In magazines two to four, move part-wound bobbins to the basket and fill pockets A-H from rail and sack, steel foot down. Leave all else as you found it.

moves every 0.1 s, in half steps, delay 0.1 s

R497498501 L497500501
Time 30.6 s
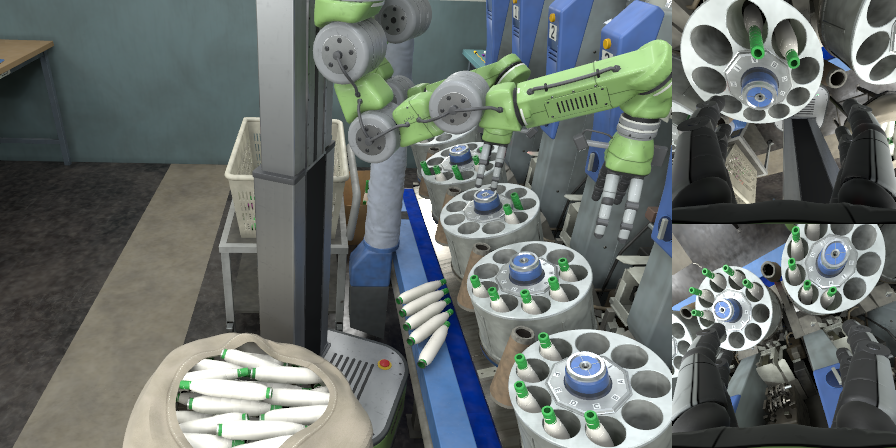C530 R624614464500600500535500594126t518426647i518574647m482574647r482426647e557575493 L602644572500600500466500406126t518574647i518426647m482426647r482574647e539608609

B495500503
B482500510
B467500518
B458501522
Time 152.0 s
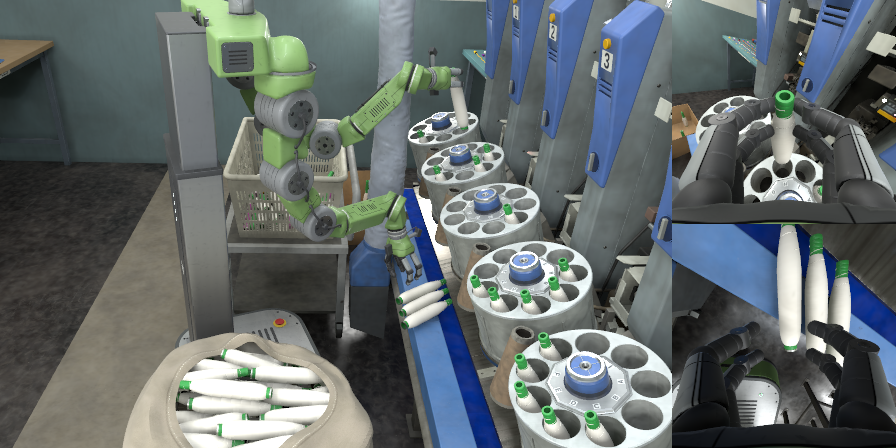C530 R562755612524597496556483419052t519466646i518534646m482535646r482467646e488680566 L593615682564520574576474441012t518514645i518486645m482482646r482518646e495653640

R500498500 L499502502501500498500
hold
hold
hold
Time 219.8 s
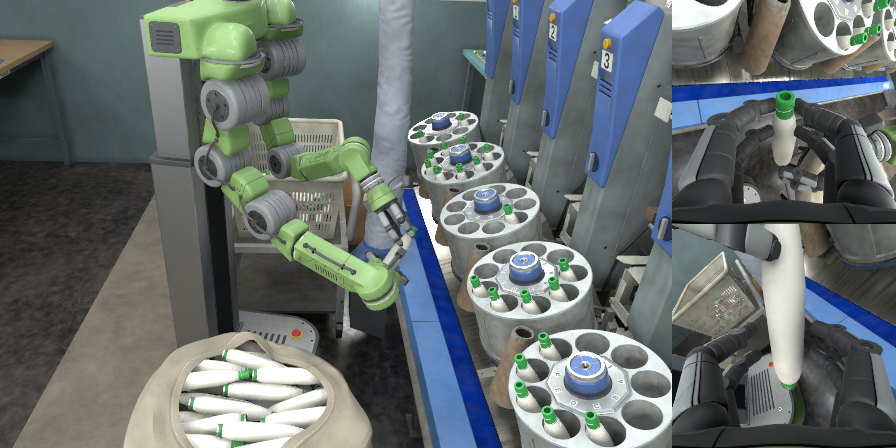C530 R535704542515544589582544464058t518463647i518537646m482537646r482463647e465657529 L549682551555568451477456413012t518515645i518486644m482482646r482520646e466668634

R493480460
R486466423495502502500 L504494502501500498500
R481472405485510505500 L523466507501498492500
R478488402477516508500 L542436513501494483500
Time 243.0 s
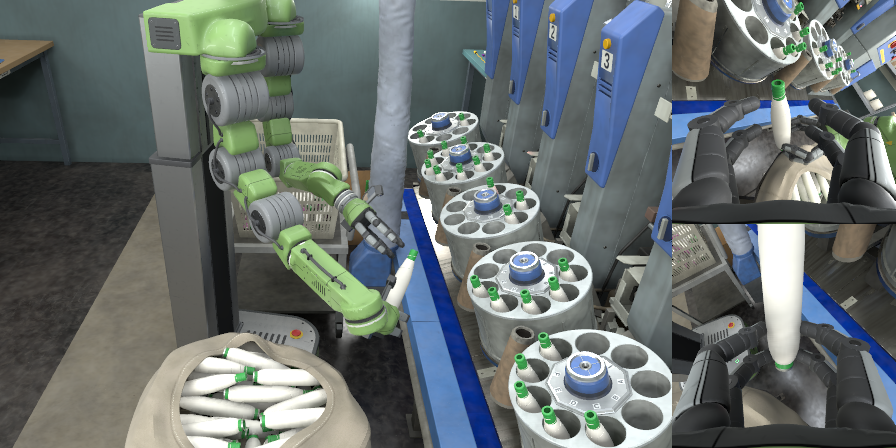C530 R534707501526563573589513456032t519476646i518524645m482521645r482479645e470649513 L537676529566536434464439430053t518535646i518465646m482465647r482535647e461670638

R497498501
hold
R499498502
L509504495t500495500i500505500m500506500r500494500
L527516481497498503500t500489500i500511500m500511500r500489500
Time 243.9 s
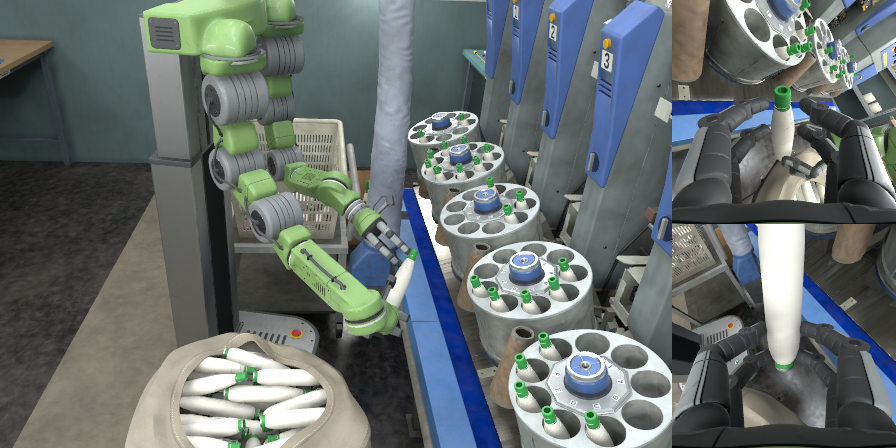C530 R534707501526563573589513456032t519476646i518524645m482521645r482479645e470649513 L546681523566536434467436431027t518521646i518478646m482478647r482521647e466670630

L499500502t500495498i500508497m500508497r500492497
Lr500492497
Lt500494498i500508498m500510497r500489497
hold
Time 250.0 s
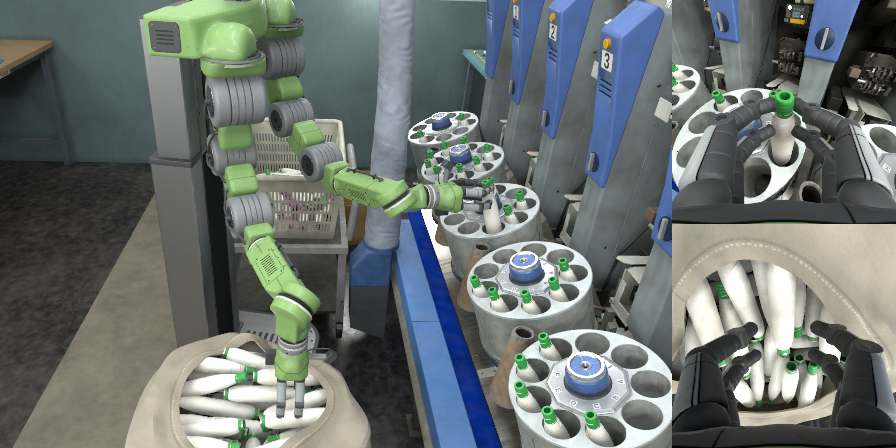C530 R481730455494600500509500400058t519464646i518537646m482537646r482463647e453656526 L598657558593509537538488408013t518515645i518486645m482482646r482517646e494652596

L520558504
L514544503
R499498502 L506522502
Re501516498 L501506503t500487495i500517493m500524489r500476489e503496499
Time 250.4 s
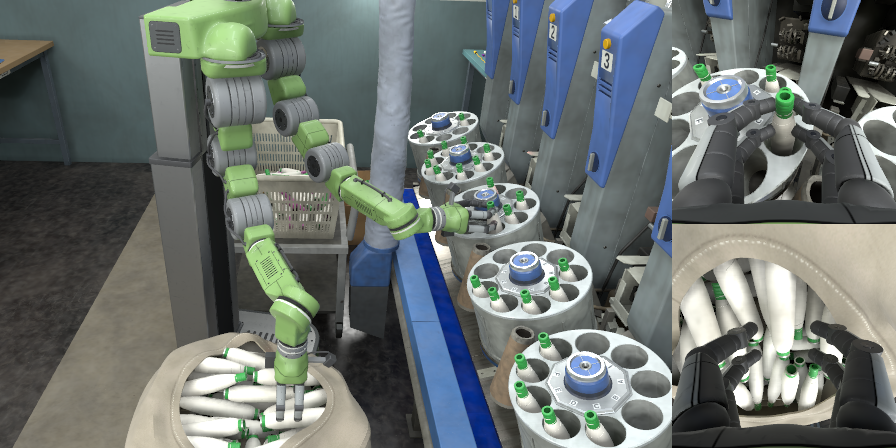C530 R481730455494600499509500400058t519464646i518537646m482537646r482463647e453657526 L603670558593509537538488408013t518515645i518486645m482482646r482517646e496651595

hold
R499498502500502500500
L497496501
hold
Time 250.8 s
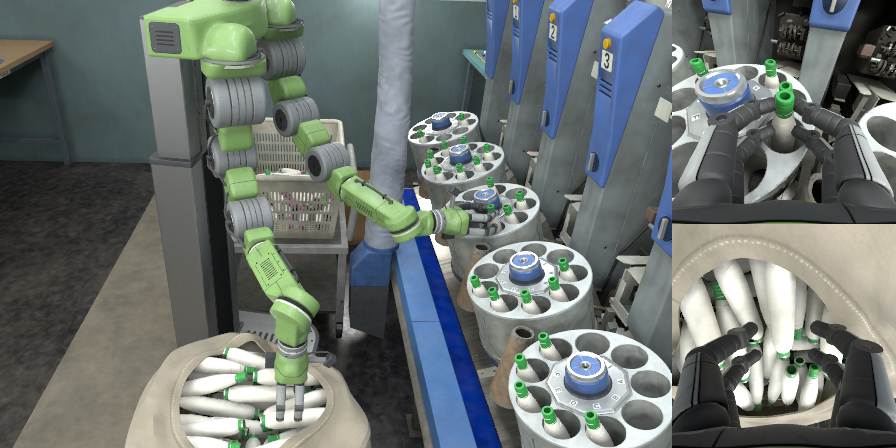C530 R481730455494600499508500400058t519464646i518537646m482537646r482463647e453658526 L603670558593510536537488408013t518515646i518485645m482482646r482517646e497651595

hold
hold
hold
L497496501
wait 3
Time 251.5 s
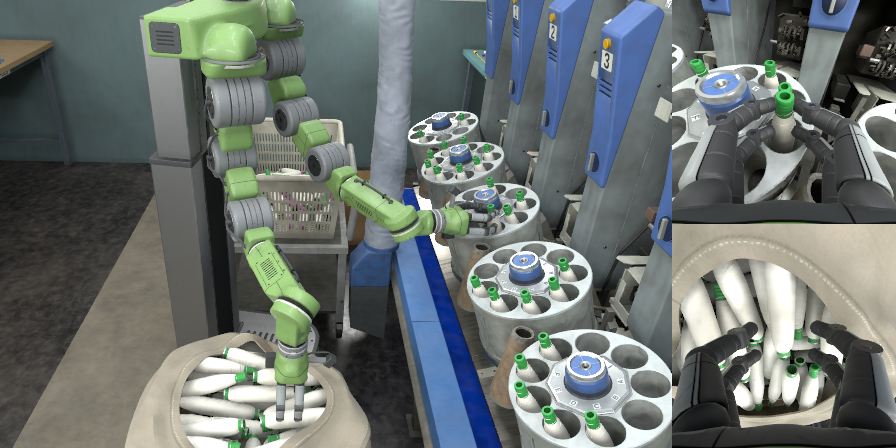C530 R481730455494600499508500400058t519464646i518537646m482537646r482463647e453658526 L603670558593510536537488408013t518515646i518485645m482482646r482517646e497651595

R491536501500498494500t500505501i500495501m500495501r500505500 Lt500493497i500509497m500513495r500488495
R487572501503498488500 Lt500501500i500501500m500501500r500499500
R490568502501500492500t500505500i500495500m500495500r500505500 Li500499500m500499500r500501500
R495544502t500501500i500499500m500499500r500501500 Lt500501500i500499500m500498500r500501500
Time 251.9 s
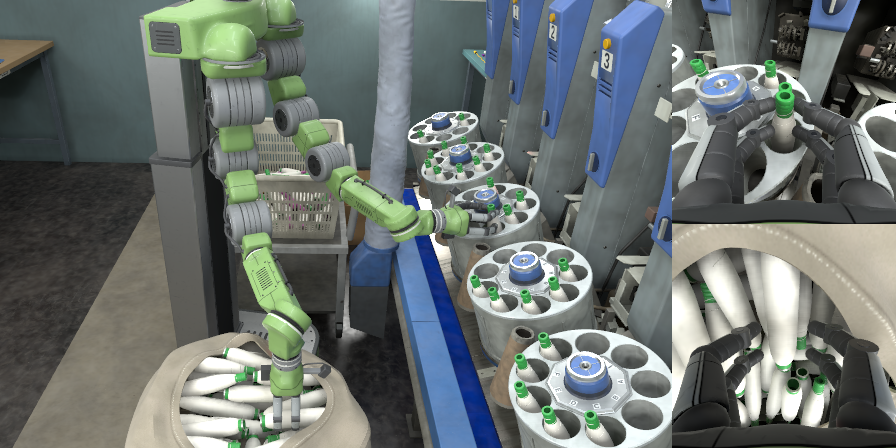C530 R480741455499600501509501400049t519468647i518533647m482533647r482467647e452661525 L603669558593510536537488408016t518517646i518484646m482481647r482518647e496651595

R497522503t500506498i500492498m500492498r500508498 Lt500501500i500498500m500498500r500502500
R499504502t500502500i500498500m500498500r500503500 Lt500502500i500498500m500498500r500502500
Rt500504499i500494499m500494499r500506499 Lt500509500i500492500m500493500r500507500
Rt500499501i500500501m500501501r500499501 Lt500508500m500495500
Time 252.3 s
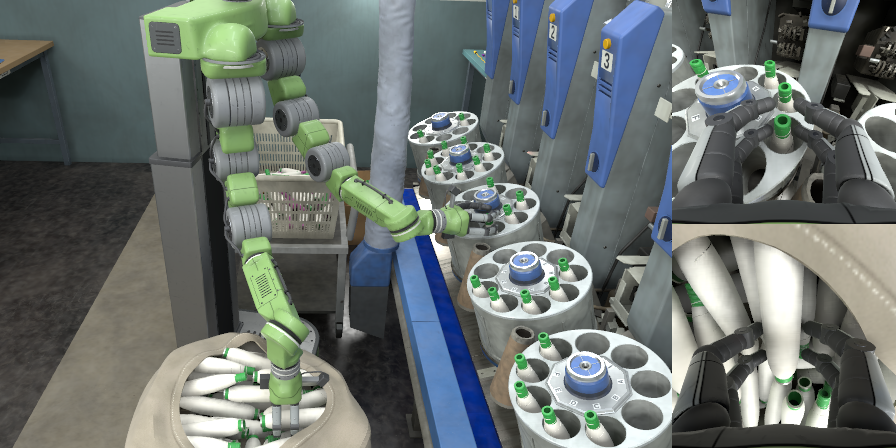C530 R479744456499600500509500400041t519472646i518529646m482529646r482472646e452662525 L603669558593510536537488408023t518520646i518481646m482478647r482521647e497651595

Li500493501
Rt500504501i500496501m500496501r500504501
Rt500511500i500490500m500490500r500510500
Rt500505499i500494499m500493499r500507499
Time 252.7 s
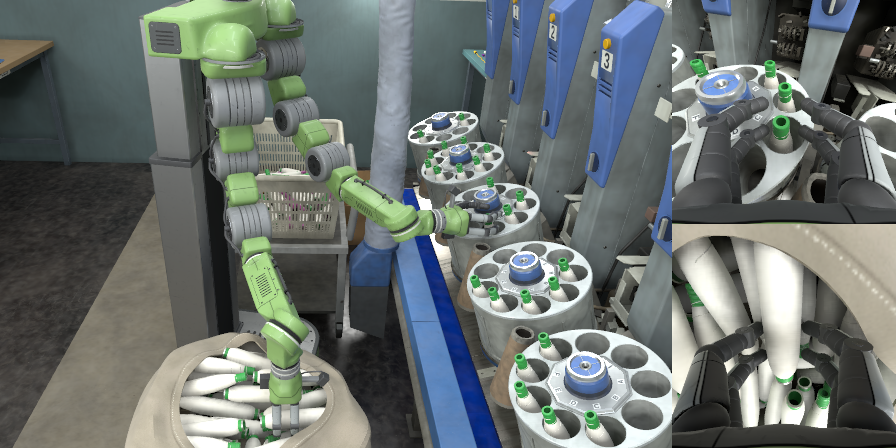C530 R479744455500600500509500400037t519474647i518527647m482526647r482475647e452662525 L603669558593509536537488408035t518525646i518475647m482474647r482526647e497651595

Rt500510496i500484495m500485495r500514495
Rt500515493i500476490m500475489r500522490
Rt500517493i500475490m500474489r500524490
Ri500477491m500475490
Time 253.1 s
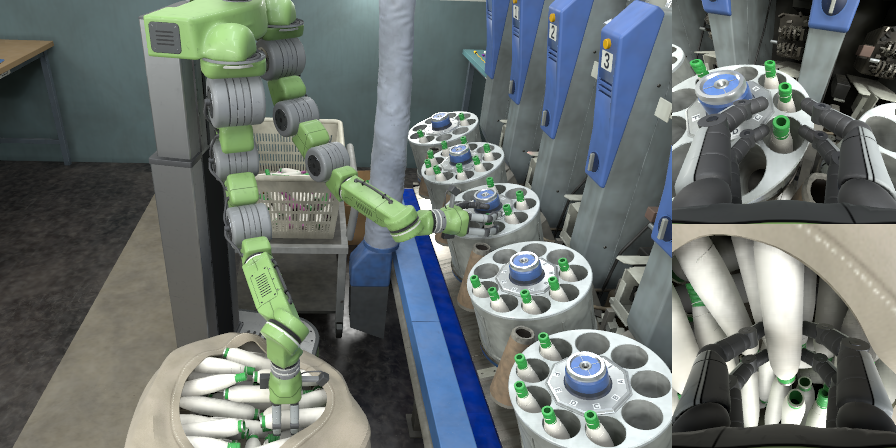C530 R479744455499600500509500400031t519476646i518524645m482524646r482477646e452662525 L603669558593510536537488408035t518525646i518475647m482474647r482526647e497651595

Rt500513496i500481494m500480493r500520493
Rt500510497i500485496m500484495r500516495
hold
hold
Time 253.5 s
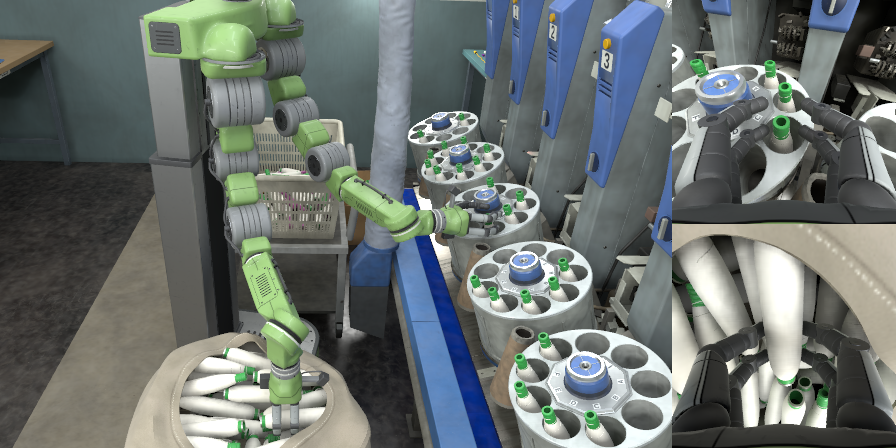C530 R479744455499600500509500400032t519476646i518524646m482524646r482477646e452662525 L603669558593510536537488408035t518525646i518475647m482474647r482526647e497651595

Rm500483494
Lt500502500i500498500m500498500r500501500
R496482500498500510500 L493484501t500507500i500493500m500493500r500507500
R489456500498500525500 L487464501t500509500i500491500m500491500r500509500
R485440500497500533500i500484495m500482494 L480452501498502499500
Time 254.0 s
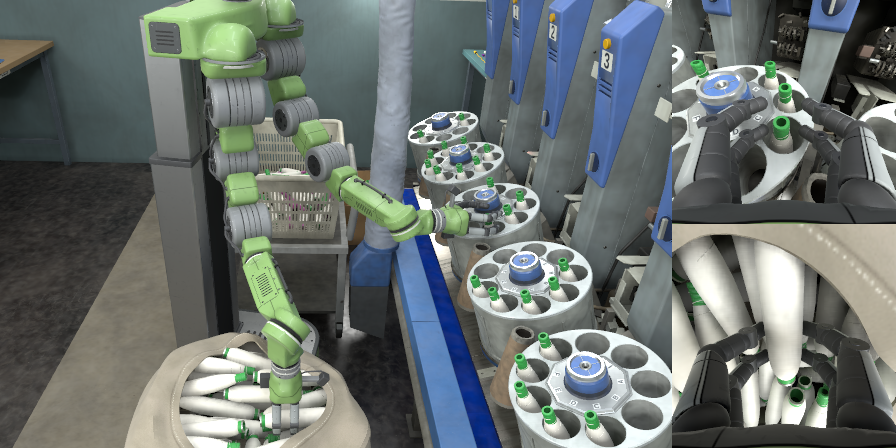C530 R479742455494600499509500400032t519476646i518524646m482525646r482477646e453661525 L602667558593509536537488408043t518530646i518471647m482471647r482529647e495651595

R480436501497500533500t500512496i500482494m500481493r500518494 L476448501497504501500
R478436500498500532500t500514495i500479493m500478492r500520493 L469450496496508500500
R478436500497500527500t500516494i500477491m500475490r500523491 L461456488491514501500
R473440497499500519500 L459470485490518502500
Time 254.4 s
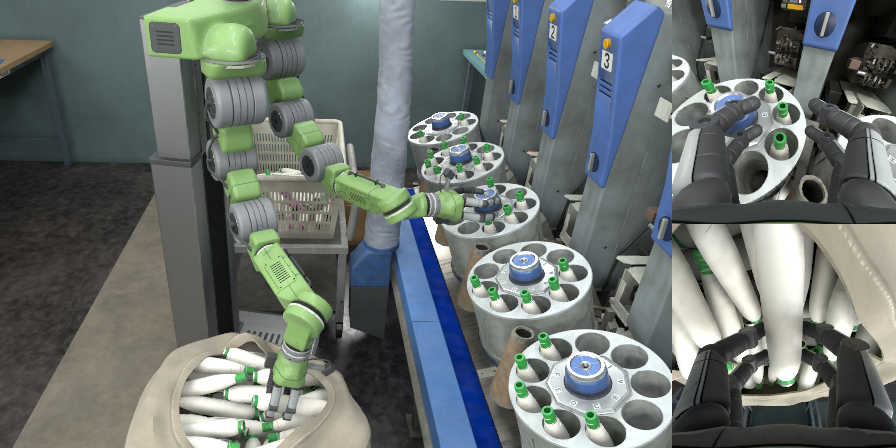C530 R474728455470595497509500400032t519476646i518524646m482524646r482477646e456657524 L596657557594511531532485407053t518535646i518466647m482466647r482535647e490654600

R464446498500500511500i500477491 L459484485490518502500
R458448498 L457498482490518502500
R456450497503498499500 L458506481490518504500
R467452502510494491500 L460510481491520505500
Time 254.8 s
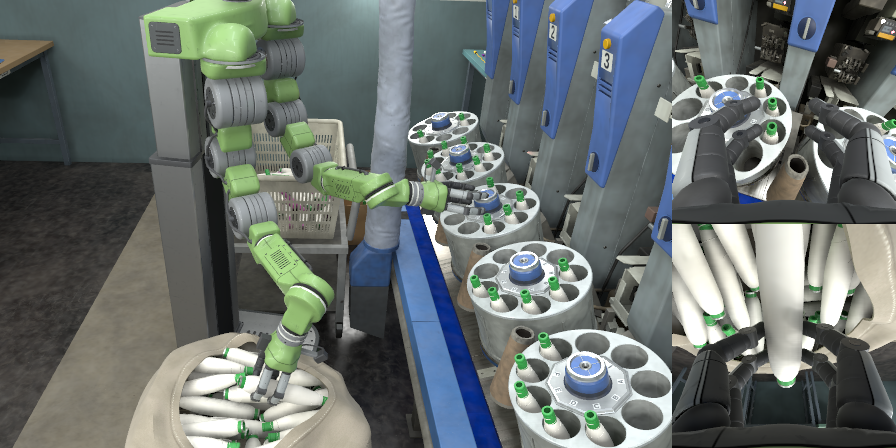C530 R466716454463593497509500400031t519476646i518524646m482524646r482477645e454654526 L587655552597516516519479404053t518535646i518466647m482465647r482535647e483658606

R484458507517486481500 L459514483491520505500
R505474515521482476500 L460518486491518505500
R526488521521482476500 L461520484491518505500
R541498526521482476500 L459522483491520505500
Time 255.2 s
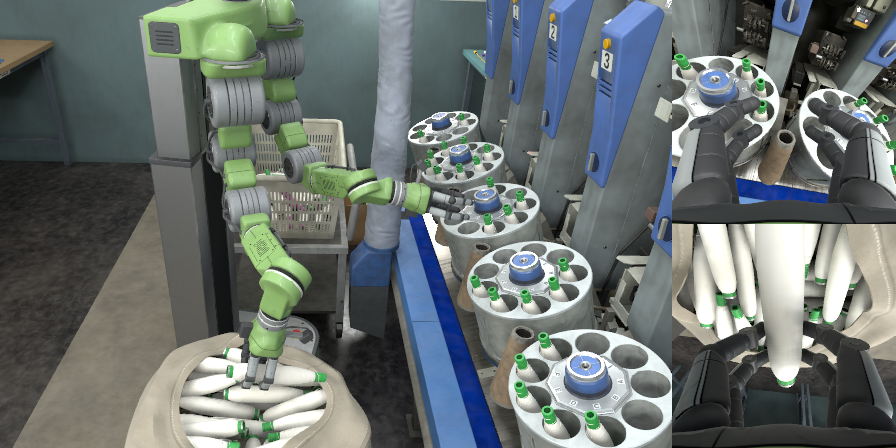C530 R465709457477597505521510403031t519477645i518524646m482524646r482477645e452650525 L579658547598520501506473404053t518535646i518466647m482465647r482535647e477662612

R550504531521482476500 L459522485491520507500
R555508535520482473500e503500493 L460522486491518507500e487506516
R558510537520482473500 L459522485492518508500
R560510538520482473500 L458524487493520506500
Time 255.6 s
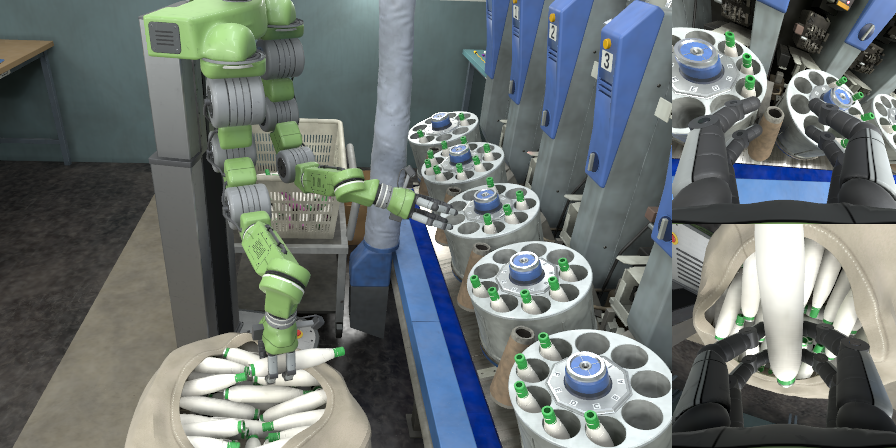C530 R477711464493598518537519409031t519477645i518524646m482524646r482477645e453649524 L570664543596525485494467406053t518535646i518466647m482465647r482535647e472664619

R561510540520482473500 L458524487491520505500
R562510543520482472500 L458524487491520507500
R562510545520484472500 L458524487492520508500
R563508546520484473500 L456524486492518508500
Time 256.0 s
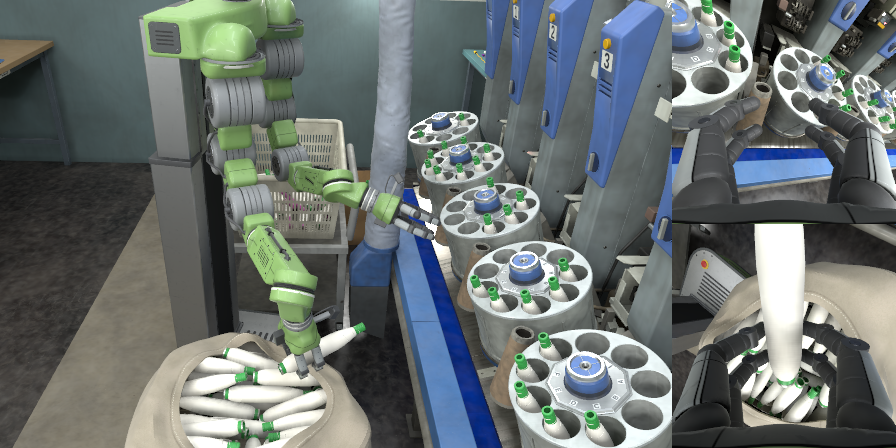C530 R491713473509594533553523419031t519477645i518524646m482524646r482477645e455649523 L560669539591529470482460410053t518535646i518466647m482465647r482535647e467666626

R563508547520482473500 L456522486492518508500
R563506547520482472500 L456522486492520508500
R564504550520484472500 L455524488492520508500
R563502552520484473500 L454524490492518508500
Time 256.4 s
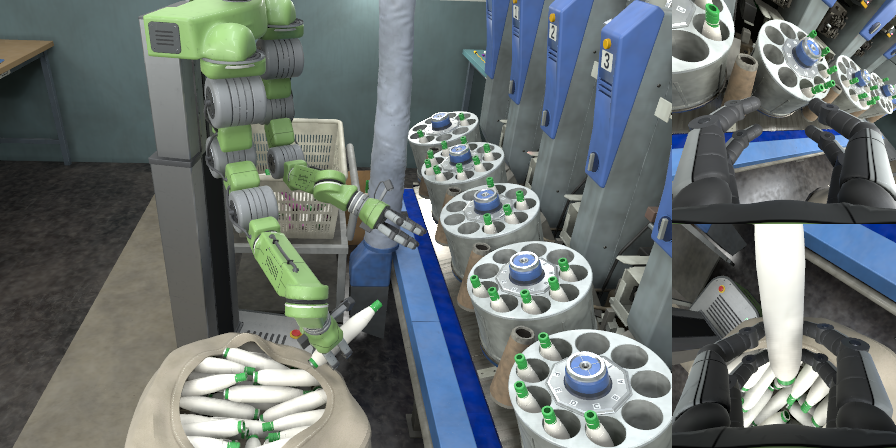C530 R506715483522585548568522430031t519477645i518524646m482524646r482477645e457649520 L550675535584532455472454415053t518535646i518466647m482465647r482535647e464668632

R562502554520484473500 L453524489492518508500
R562500554520484472500 L453524487492520508500
R560500555520484472500 L453524487491520507500
R559498557518484473500 L453524489491520507500
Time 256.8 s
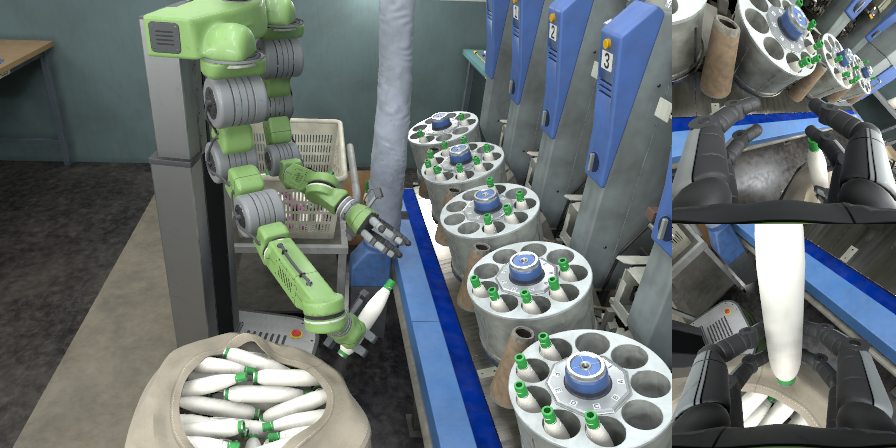C530 R520715495530571563580516443031t519477645i518524646m482524646r482477645e462651518 L540680532574534442464448423053t518535646i518466647m482465647r482535647e461669639

R561498557518484473500 L453524489492520508500
R542498541515490480500 L466516493495514507500
R517498518 L486504498
R500498504501500498500
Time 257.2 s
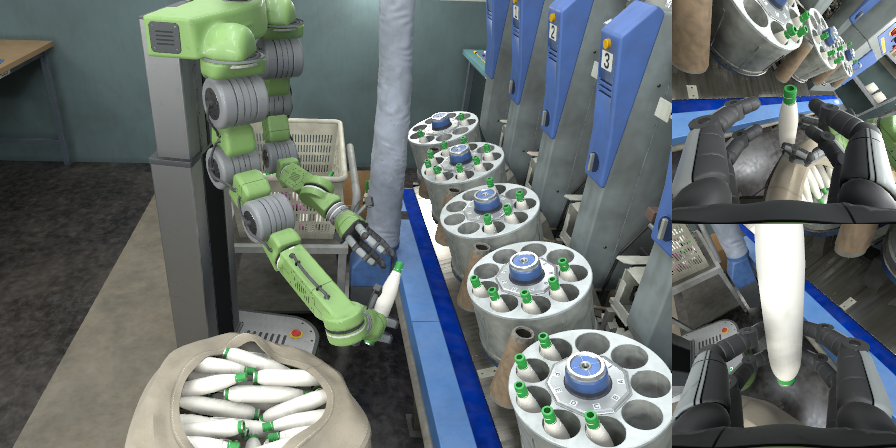C530 R531714505534558574587509452031t519477645i518524646m482524646r482477645e465652516 L532685529566534433458442430053t518535646i518466647m482465647r482535647e459669642

hold
Rt500515495i500476491r500522493
R500498500
L499500502
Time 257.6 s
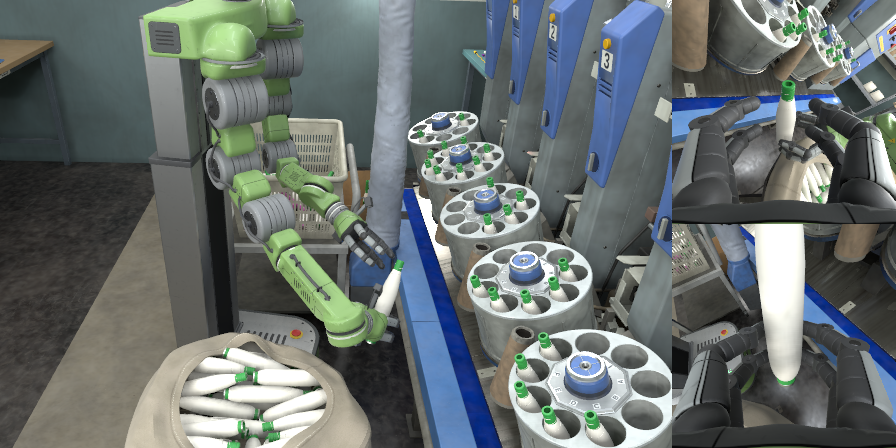C530 R531714505534558574587509452031t519477646i518524646m482524646r482477645e465652516 L532685530565534433458442430053t518535646i518466647m482465647r482535647e459669642

R499498502 L499500502
hold
hold
L514506482i500501500m500501500r500499500
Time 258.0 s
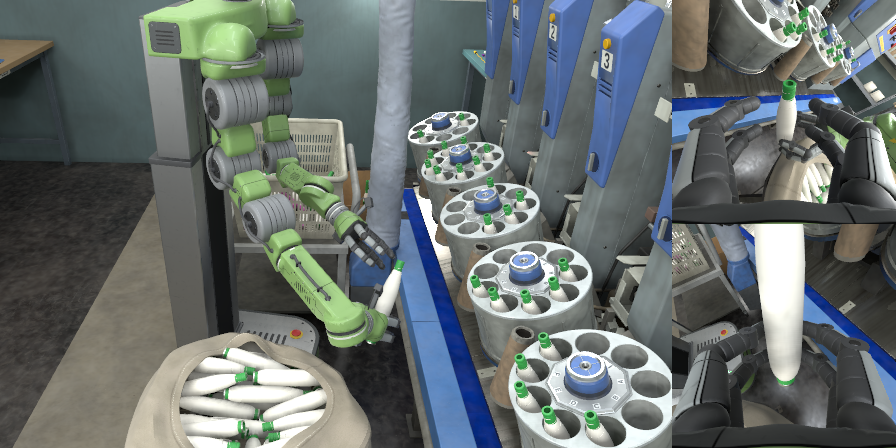C530 R531714505534558574587509452031t519477646i518524646m482524646r482477646e465652517 L532685530565534433458442430053t518535646i518466647m482465647r482535647e459669642

L530514463499500497500t500494500i500507500m500507500r500493500
L535516456t500489500i500512500m500512500r500488500
L532514459501500498500t500489500i500512500m500512500r500488500
L518506477t500489500i500512500m500512500r500488500
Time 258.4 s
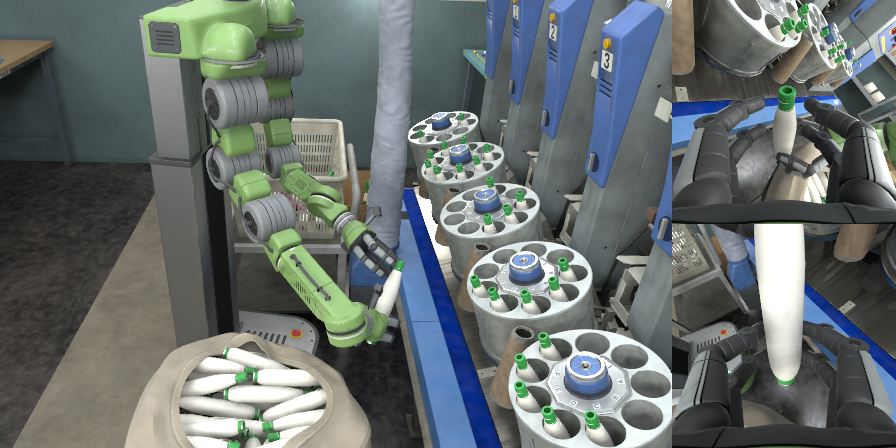C530 R531714505534558574587509452031t519477646i518524646m482524646r482477646e465652517 L539689520566533433457443430035t518525646i518475647m482475647r482525647e464669632

L504500495501500498500t500489500i500511500m500511500r500489500
Lt500498500i500504499m500505499r500495499
Lt500496498i500509496m500511496r500489496
Lt500492496i500515493m500519492r500481492
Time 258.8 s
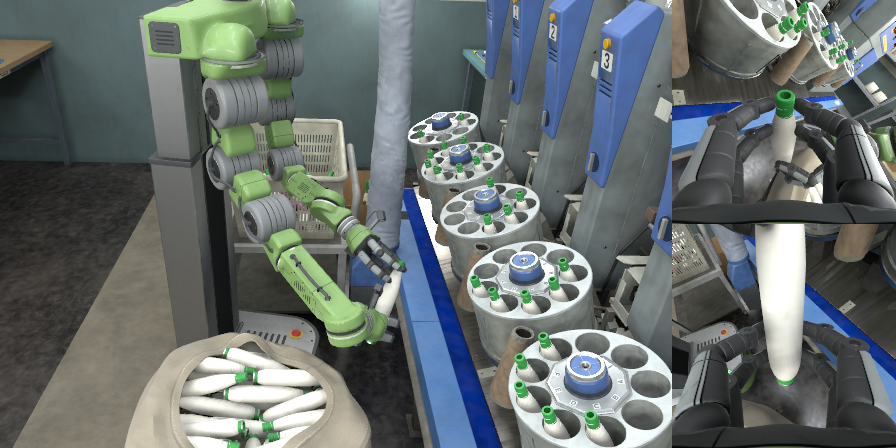C530 R531714505534558574587509452031t519477646i518524646m482524646r482477646e465652517 L540689520566533433457444430018t518518646i518484646m482480647r482520647e464669631

Lt500488495i500518492m500523490r500477490
Rt500511497i500482494m500481494r500517495
Rt500504499i500494499m500493499r500506499 Lt500491496i500515493
Rt500499500i500501500m500501500r500499500
Rt500499500i500501500r500499500
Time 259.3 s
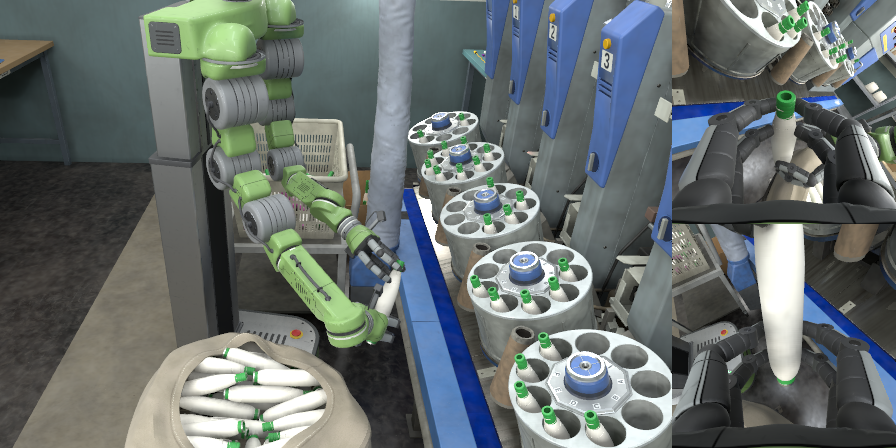C530 R531714505534558574588509452033t519476646i518525646m482525646r482477646e465652517 L540689519566533433457444430012t518515645i518487644m482481646r482520646e464669631

Rt500498500i500501500m500501500r500498500
Rt500498500i500502500m500501500r500498500
Rt500494500i500506500m500505500r500494500
Rt500490500i500511500m500511500r500489500
Ri500509500
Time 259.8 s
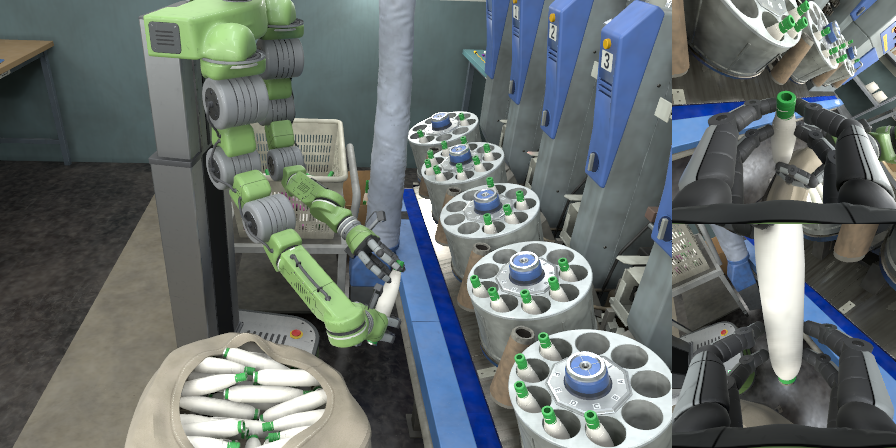C530 R531714505534558574587509452046t519469646i518531647m482531646r482470646e465652517 L540689519566533433457444430012t518515645i518487644m482481646r482520646e464669631

Rm500506500
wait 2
Rt500499501
hold
R497494497
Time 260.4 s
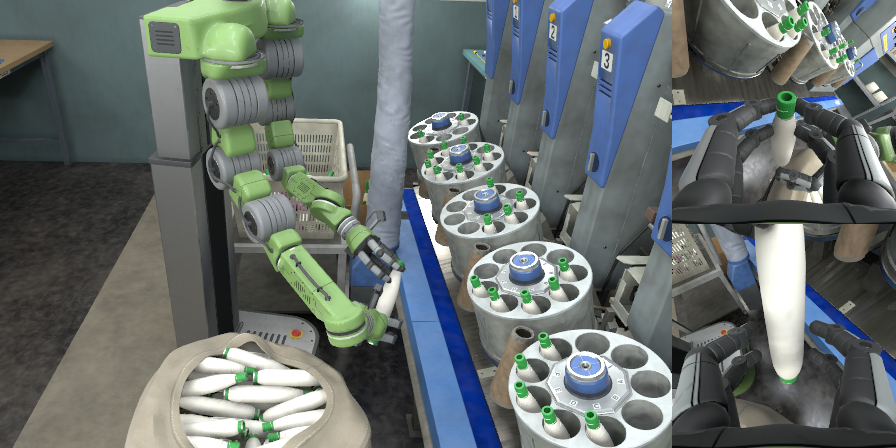C530 R531714505534558574587509452057t519463647i518536646m482537646r482464646e465652517 L540689519566533433457444430012t518515645i518487644m482481646r482520646e464669631

R485476472e500494485 Le500498500
R473458445 L502492505500498500500
R465454434493508506500 L517464522503488499500
R460460434486516514500 L533432542504476495500
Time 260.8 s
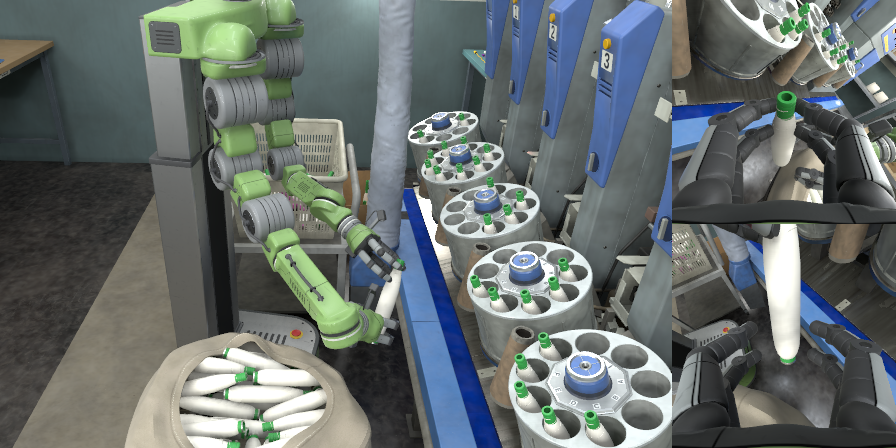C530 R526707494536560572586509450057t519463647i518537646m482537646r482464646e464648513 L542686521569534436459444427012t518515645i518487644m482481646r482520646e464669631

R457472441483518519500 L539416553505470493500
R457482446483518519500 L542414556508468492500
R458490450483518519500 L541416554507468494500
R457494452483520519500 L538416555505466493500
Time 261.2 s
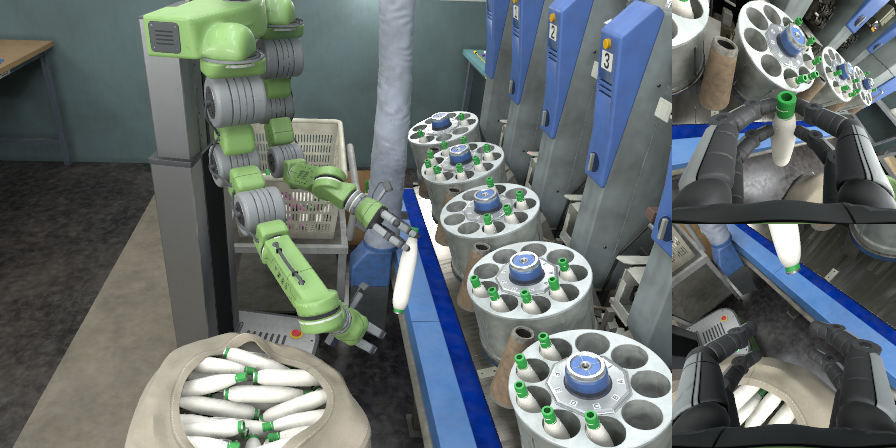C530 R517703481535573558576514437057t519463647i518537646m482537646r482464646e460645513 L551668533583533454474450417012t518515644i518487644m482481646r482520646e466666629

R456496456485520520500 L535416558505466493500i500513494
R454496459485520520500 L532416559505466493500
R454496464485520520500 L531416562507466494500
R456496465486520518500 L527416565507466494500
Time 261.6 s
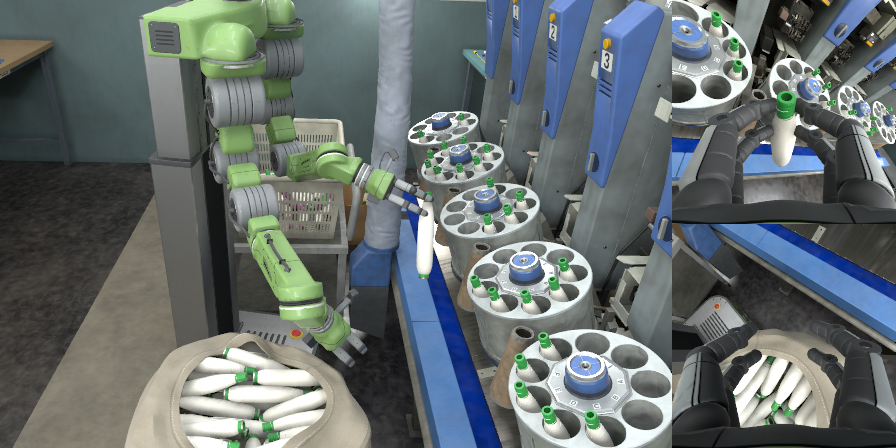C530 R507703471532584544563516424057t519463647i518537646m482537646r482464646e457644515 L559650546593530477493454411012t518515644i518487644m482481646r482520646e468662624

R455496466486520518500 L526418567507466494500
R455496466485522520500 L526420569507466494500
R455496468485522520500 L524426573509464495500
R456494471484520517500 L523432576509464495500
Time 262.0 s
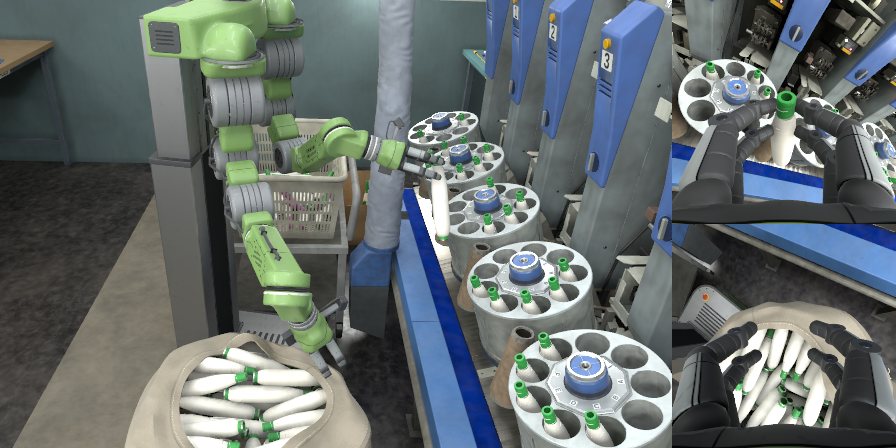C530 R497703463525592530547516413057t519463647i518537646m482537646r482464646e455644517 L565633562596527503514459410012t518515644i518487644m482481646r482520646e472656618

R455494473486522518500 L526438580510464496500
R456494475486522518500 L527446582512462496500
R460492477486522518500 L527458582512462498500
R459490479486522518500 L527468582513464499500
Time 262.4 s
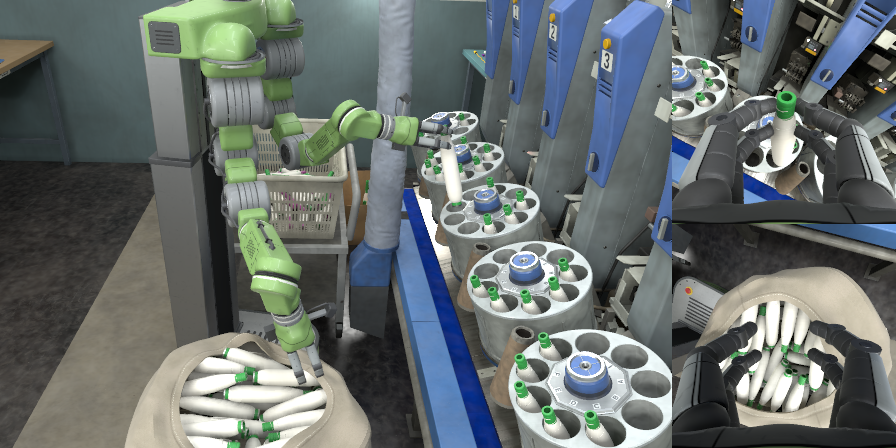C530 R487702457516597517529512405057t519463647i518537646m482537646r482464646e453644520 L571622580592523531537466414012t518515644i518487644m482481646r482520646e478651614

R459488483486522518500 L528478583514464497500
R463488489484522517500 L531490582513464499500
R467482495484522517500 L536504582515466500500
R471482501487520516500 L533512576513468499500
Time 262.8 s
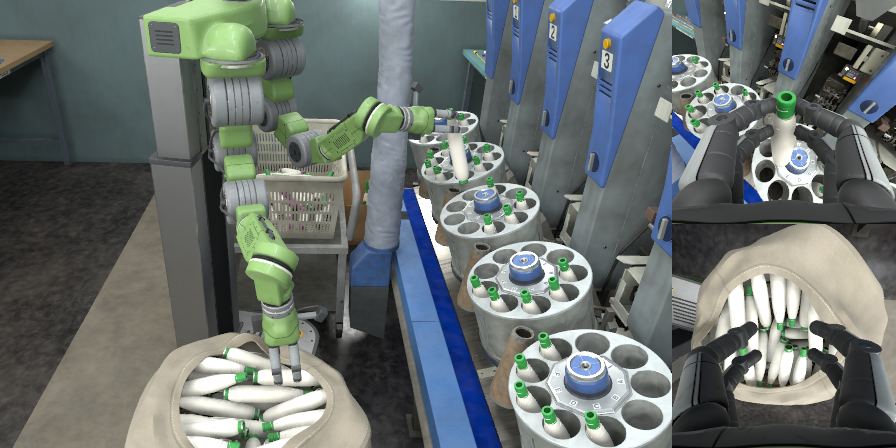C530 R478699453505600504511503401057t519463647i518537646m482537646r482464646e452645524 L579620598581518556559475423012t518515644i518487644m482481646r482520646e484649613

R483488504492512510500 L520510547507480499500
L505502515
R497498501499500502500 L497498501500500500500
hold
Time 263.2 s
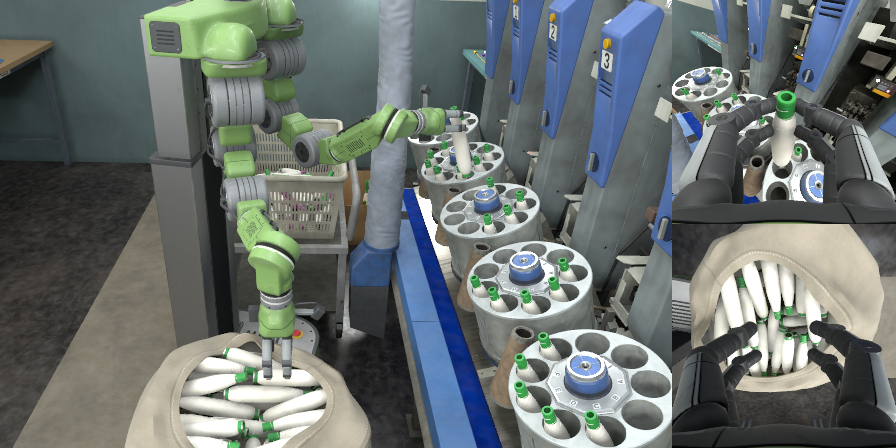C530 R476698453501600500506500400057t519463647i518537646m482537646r482464646e451645526 L581621604576516564565477428012t518515644i518487644m482481646r482520646e486649613

L497498501500500500500
R492502503 L501506503
R455512499501500498500 L514538503
R414524493500500494500e481524509 L524570505e500508504
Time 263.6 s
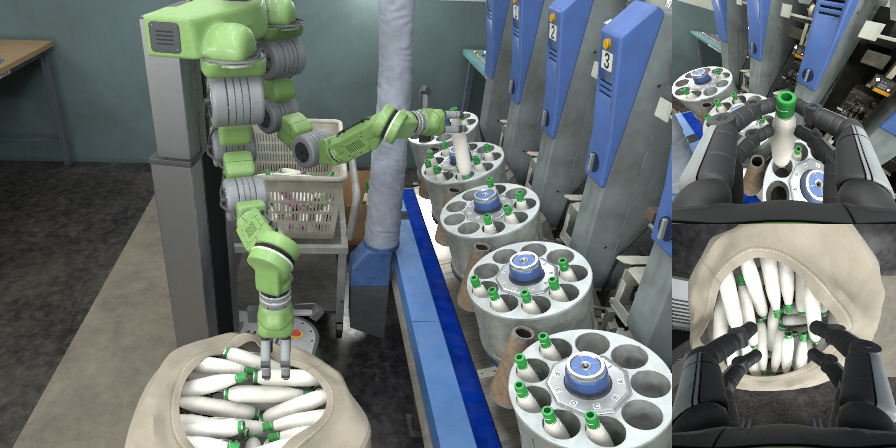C530 R472699453501600500506500400057t519463647i518537646m482537646r482464646e450645527 L583625604575516564566477428012t518515644i518487644m482481646r482520646e487650613

R398534490501502492500 L526580504
R402542492500502494500e488510502 L526578504e504528506
R409556490499502493500 L527580503
R419568492499502491500 L531584504
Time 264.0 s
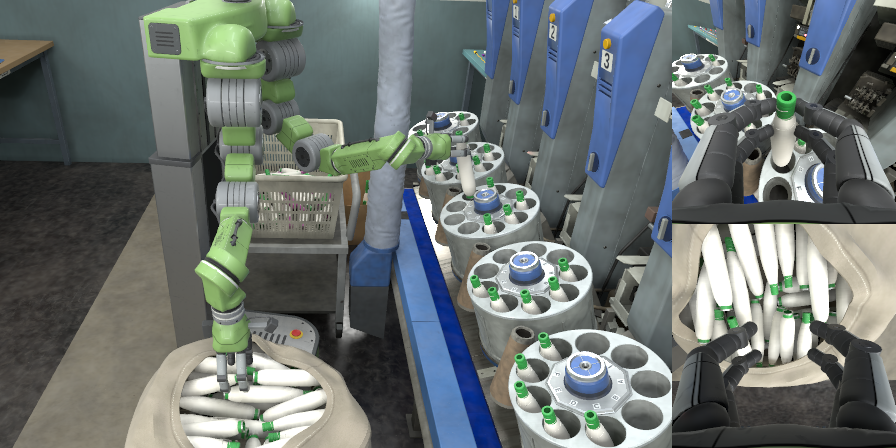C530 R451709451508600501505501400057t519463647i518537646m482537646r482464646e446650527 L589643605575516564566477428012t518515644i518487644m482481646r482520646e487654615

R440578495499502491500 L529584503
R458588498499502493500 L527580503
R478582500500502496500 L523566503
R496566500500502496500 L516550504
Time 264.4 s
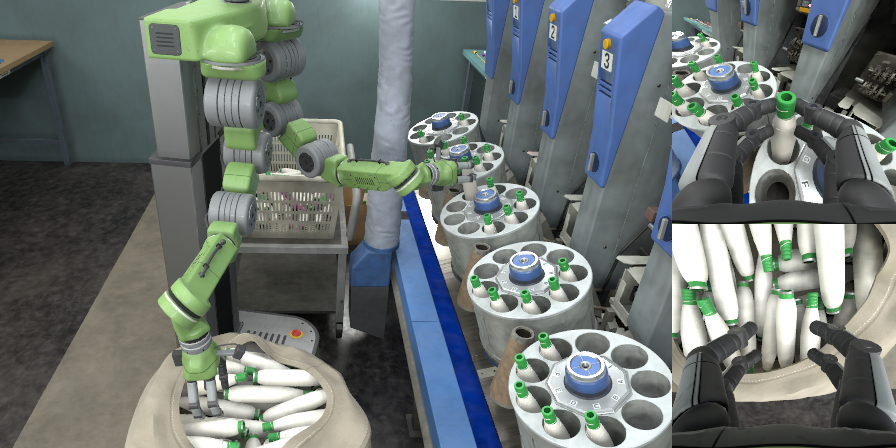C530 R442727450514599502503501400057t519463647i518537646m482537646r482464646e444656525 L595660605575516564566477428012t518515644i518487644m482481646r482520646e490657615

R502536501 L507526503
hold
hold
hold
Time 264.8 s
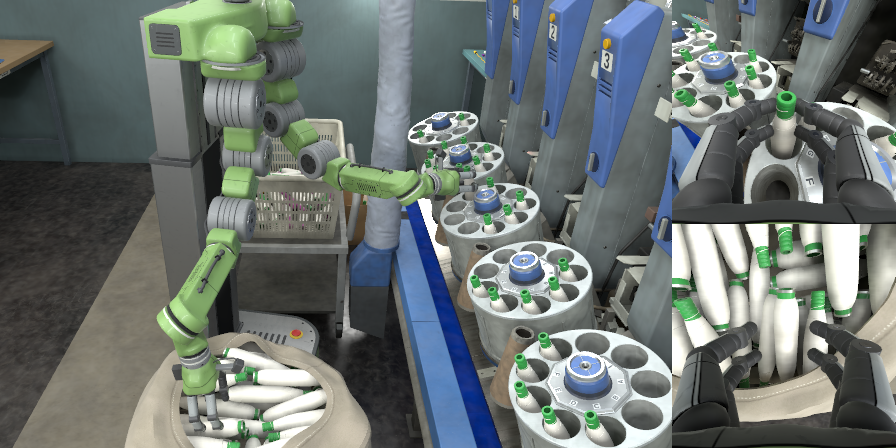C530 R442732450515599501503501400057t519463647i518537646m482537646r482464646e443657525 L597664605575516564566477428012t518515644i518487644m482481646r482520646e490658615

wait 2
R500500500 L497498501
hold
L497498501i500513495r500477490
hold
